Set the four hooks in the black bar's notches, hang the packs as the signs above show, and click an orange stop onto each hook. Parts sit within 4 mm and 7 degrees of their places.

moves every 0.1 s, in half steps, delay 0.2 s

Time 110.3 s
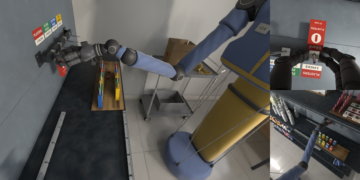C539 R417580400404526487515507401039t500468677i515534679m485525677e593610451

Ri500502500m500515502
Rm500512502
Rm500510501
R520496501m500508501
R556496505
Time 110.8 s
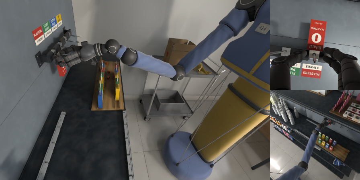C539 R417580400404526487515507401054t500461677i515538678m485538678e593611451

R585496510m500498500e553538516
R593492513m500494500e559540515
R597498509e562538518
R604512505m500496500e571542523
R610526504502500502500e583544525
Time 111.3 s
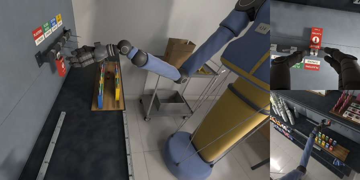C539 R434579402404526487515507401056t500461677i515538678m485541679e603618454

R616534501e589544526
R618536501e593540525
R620538501502502502500e597536523
R620538501504502501500e599532522
R620538501e603528522
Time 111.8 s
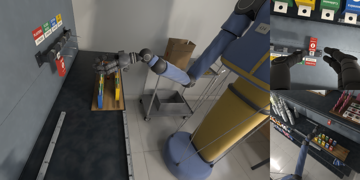C539 R464587404404525487515508401055t500461677i515538678m485538679e627630461

R620538501502500500500e605524521
R620540501502500500500e609520521
R605550499
R579570497
R546572497502500502500
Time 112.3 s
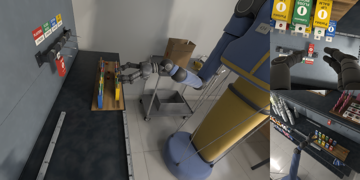C539 R496599405404526488515510402055t500461677i515538678m485538679e656637467

R514554498
R497530496
R497512496
hold
hold
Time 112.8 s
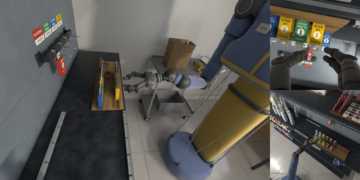C539 R503613405404525488515511402055t500461677i515538678m485538679e669638473

hold
hold
hold
hold
R502498498
R502498498
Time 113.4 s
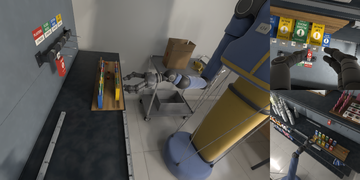C539 R503613404404525488515511402055t500461677i515538678m485538679e669638473

R502498498
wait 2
R477504496
R454512493500500498500
R452514494
R469512495
R483508497
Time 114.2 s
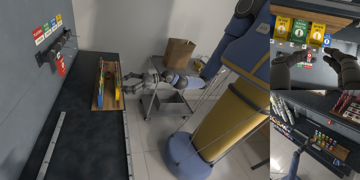C539 R498614404404526488515511402055t500461677i515538678m485538679e664638472

R491504497
hold
R502498498
hold
hold
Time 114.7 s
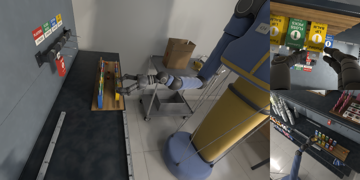C539 R492617403404526488515510402055t500461677i515538678m485538679e660638472

Rt500509500i500491500m500491500
Rt500513500i500487500m500487500
Rt500513500i500487500m500487500
Rt500504499i500496499m500496499
hold
